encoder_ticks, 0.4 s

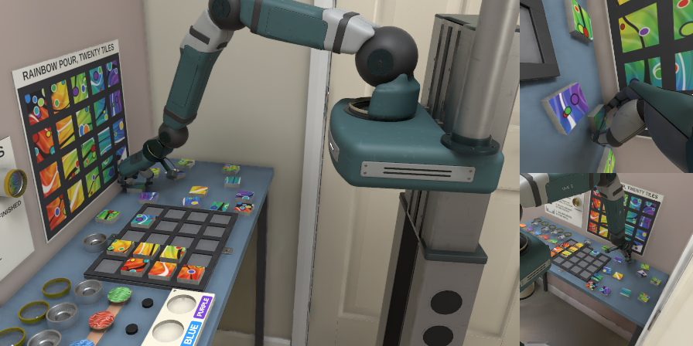R joints 21 71 86 -25 -46, 666 -241 18, 13 -51 -85, 97 25 0, 27, tips 15 18 124, 16 75 125, 7 44 71. Torso joints 778. Base. Camera 227 899 593, 7 -91 -41, -100 -9 2
2281,2856,3032,1765,1529,27,15,18,124,16,75,125,7,44,71,778,0,0,2048

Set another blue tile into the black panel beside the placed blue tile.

2303,2839,2999,1916,1835,11,16,28,123,16,65,124,7,44,67,778,0,0,2048
